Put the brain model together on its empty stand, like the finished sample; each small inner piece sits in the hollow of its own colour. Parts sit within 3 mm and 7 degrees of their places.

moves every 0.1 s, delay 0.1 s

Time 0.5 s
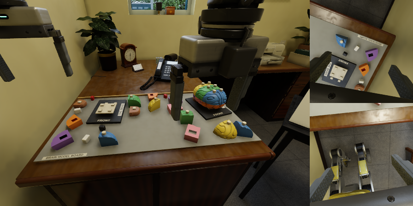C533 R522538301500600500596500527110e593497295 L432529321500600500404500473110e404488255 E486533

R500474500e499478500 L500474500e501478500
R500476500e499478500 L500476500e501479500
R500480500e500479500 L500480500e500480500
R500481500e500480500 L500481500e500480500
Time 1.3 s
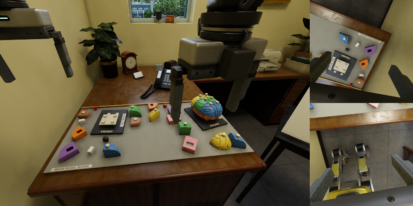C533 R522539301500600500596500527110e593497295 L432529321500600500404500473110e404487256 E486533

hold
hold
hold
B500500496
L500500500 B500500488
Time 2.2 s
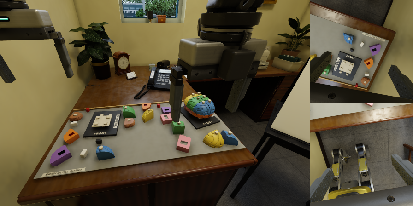C533 R522539301500600500596500527110e593496295 L432529321500600500404500473110e404487256 E486533

B500500439
R501500500 L501500500 B500500433
B500500428
B500500425
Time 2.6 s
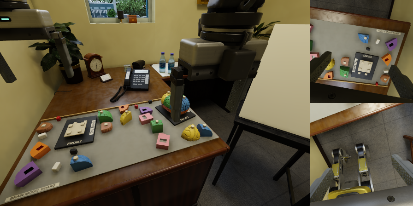C533 R522539301500600500596500527110e593497295 L432529321500600500404500473110e404487256 E486533

B500500423
B500500423
B500500425
B500500428
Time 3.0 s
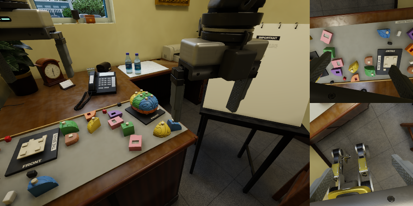C533 R522539301500600500596500527110e593497295 L432529321500600500404500473110e404487256 E486533

B500500432
B500500439
B500500447
B500500455
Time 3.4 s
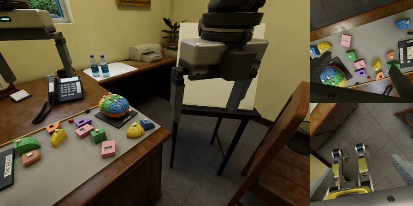C533 R522539301500600500596500527110e593497295 L432529321500600500404500473110e404487256 E486533

B500500465
R499499500 L499500500 B500500476
B500500487
R499500500 L498500499 B503500495
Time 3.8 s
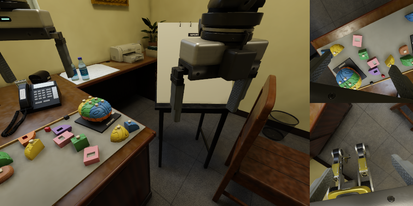C533 R522539301500600500596500527110e593497295 L432529321500600500404500473110e404487256 E486533

B514500499
B530500498
B544500497
B551500496
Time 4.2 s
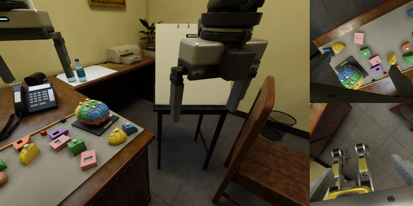C533 R522539301500600501596500527110e593497296 L432529321500600500404500473110e403487256 E486533

B552500496
B547500496
B536500497
B520500498
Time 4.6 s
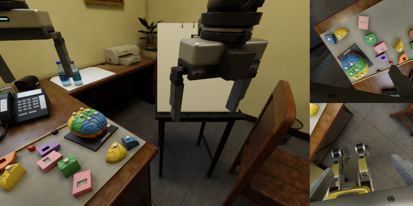C533 R522539301500600500596500527110e593496295 L432529320500600500404500473110e404487255 E486533

hold
hold
hold
hold
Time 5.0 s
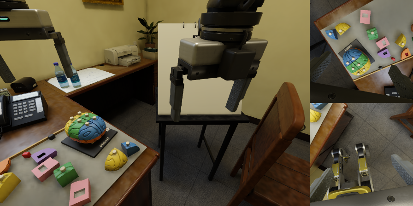C533 R522539301500600500596500527110e593497295 L432529321500600500404500473110e404487256 E486533

hold
hold
E501500
E514502
E539507
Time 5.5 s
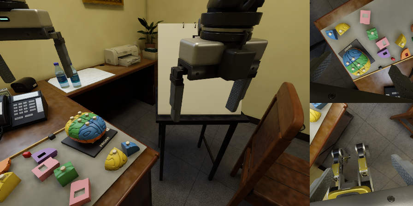C533 R522539301500600500596500527110e593497295 L432529321500600500404500473110e404487256 E486533

E571513
E602518
E627522
E642524
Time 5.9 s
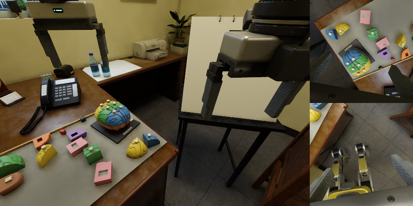C536 R540538294500600500600500501110e607496270 L457528335500600500400500498110e414486279 E500536

E646525
E638524
E618521
E589516
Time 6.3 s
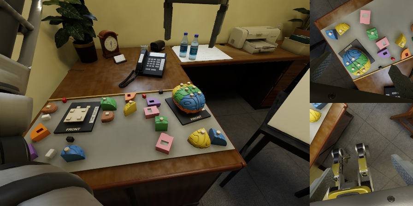C542 R570535259500600500582500443110e611493201 L527526341500600500418500557110e459484321 E536542

E554509
hold
hold
hold
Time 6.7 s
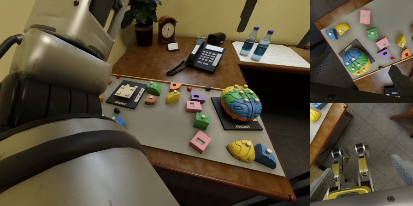C545 R576534237500600500561500421110e597492169 L560525328500600500439500579110e489483329 E554545

hold
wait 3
L499501501
L498504504499499500500
L495509509498499500500e495510511
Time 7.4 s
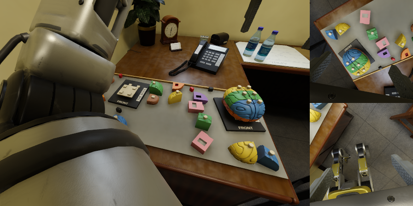C545 R576534236500600500560500420110e596492168 L561525327500600500440500580110e490483329 E554545

L491514514496498500500e491517517
L488518518495497499500e487521520
L485521521495495499500e483526522
L480525525495494499500e479530523
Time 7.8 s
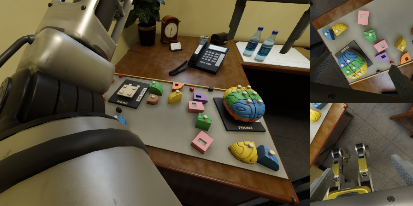C545 R576534236500600500560500420110e596492168 L556532334501600494437505577110e486489336 E554545

L476529529496493499500e474534523
L471531531496491499500e470536521
L466532532497489499500e464536517
L462533533498488500500e463538513
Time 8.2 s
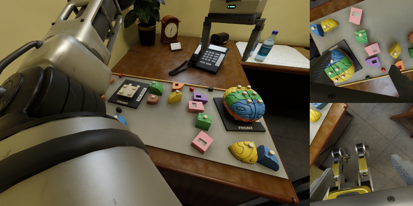C545 R576534236500600500560500420110e596492168 L544545346504599488428511568110e474504345 E554545

L458532533499487500500e461535508
L454530532501486501500e457530502
L452527529502486501500e456526497
L451524525503486502500e460522494
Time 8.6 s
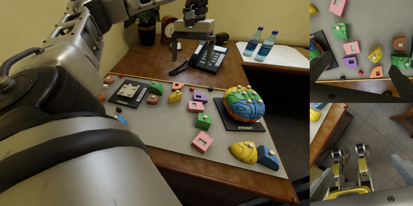C545 R576534236500600500560500420110e596492168 L525559360506599488415511552110e456519349 E554545

L452520523504487503500e462517491
L455515519505488504500e467512490
L459511515505489504500e472508490
L466508511504491503500
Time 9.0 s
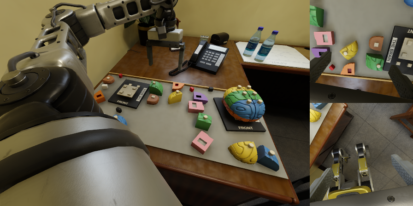C545 R576534236500600500560500420110e596492168 L504567369503600496406505535110e439527344 E554545

L475505508503494503500
L484502505502496502500
L493501502501498501500
hold
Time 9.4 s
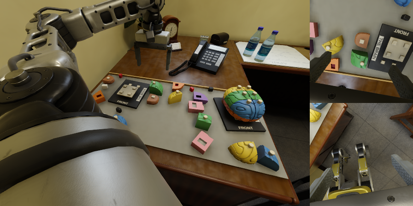C545 R576534236500600500560500420110e596492168 L494569372500600500404500527110e431529341 E554545

hold
L500499500
L500493500
L501489500500500500460
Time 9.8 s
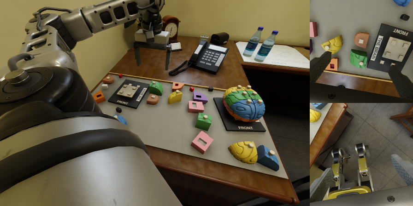C545 R576534236500600500560500420110e596492168 L494568372500600500404500527110e431529340 E554545

L501502500500500500460
L500521500500500500460
L499541500500500500460
L500554499500500500472
